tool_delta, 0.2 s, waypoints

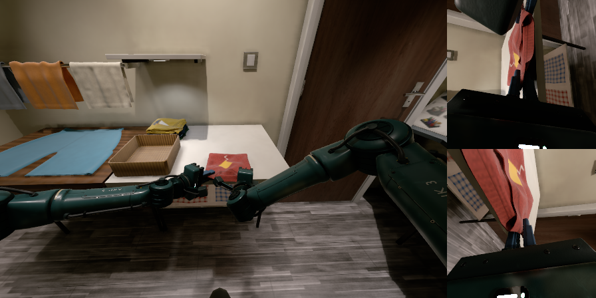R 86 388 445, 19 31 93, 7 -95 31, 8. L -48 383 441, 58 32 75, -19 95 -26, 7. Base. Head -1 31. Camera 425, 0 52 85, 100 0 0

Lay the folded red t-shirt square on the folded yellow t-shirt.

R501529501499501500497 L496470497500499500497 B500500500
